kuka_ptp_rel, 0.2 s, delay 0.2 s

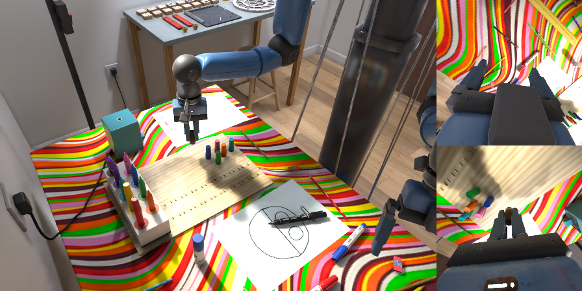R joints 20 -4 104 0 -101 113, 392 -327 84, 0 0 -100, 73 -68 0, 15. L joints 7 6 119 -3 -105 7, 507 281 233, 34 9 -94, 26 -97 0, 94. Torso joints 736. Base. Camera 905 205 711, -57 -47 -67, -64 77 0

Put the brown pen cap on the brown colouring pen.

R: PTP_REL {A1 -1.04, A2 6.47, A3 -4.41, A4 0.36, A5 -1.85, A6 4.36}
R: GRIP(5.6)
L: PTP_REL {A1 0.06, A2 -0.03, A3 0.04, A4 0.04, A5 0.00, A6 -0.04}
